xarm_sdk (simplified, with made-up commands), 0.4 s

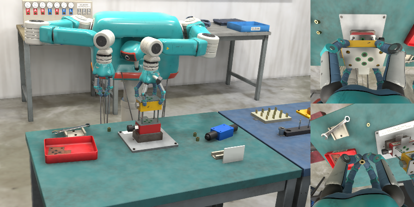R 447 -188 195, -1 -1 -100, 76 66 -1, 7, tips 0 -10 123, 11 0 123, 0 11 123, -12 0 123. L 483 -8 176, 1 1 -100, 84 -55 0, 76, tips 0 45 123, 45 0 123, 0 -44 123, -44 0 123. Base. Camera 1977 -307 707, -92 20 -34, 19 98 5
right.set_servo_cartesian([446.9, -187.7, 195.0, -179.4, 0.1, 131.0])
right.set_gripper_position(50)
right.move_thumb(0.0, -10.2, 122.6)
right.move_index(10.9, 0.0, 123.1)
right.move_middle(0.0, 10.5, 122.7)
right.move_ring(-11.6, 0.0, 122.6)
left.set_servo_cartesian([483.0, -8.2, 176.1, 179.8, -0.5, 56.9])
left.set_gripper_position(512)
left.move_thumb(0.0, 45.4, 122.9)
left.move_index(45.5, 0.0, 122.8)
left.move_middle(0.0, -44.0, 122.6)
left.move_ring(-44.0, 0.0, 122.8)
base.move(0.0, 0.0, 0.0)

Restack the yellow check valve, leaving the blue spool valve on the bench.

right.set_servo_cartesian([446.5, -188.1, 195.1, -179.5, 0.1, 131.0])
right.set_gripper_position(0)
right.move_thumb(0.0, 2.1, 115.6)
right.move_index(-8.0, -3.0, 111.1)
right.move_middle(0.0, -7.0, 112.4)
right.move_ring(7.4, -3.0, 110.7)
left.set_servo_cartesian([482.3, -9.7, 163.9, 179.7, -0.3, 57.0])
left.set_gripper_position(412)
left.move_thumb(0.0, 8.6, 110.3)
left.move_index(-5.5, 2.0, 98.8)
left.move_middle(2.0, 6.0, 98.7)
left.move_ring(6.0, 2.0, 98.8)
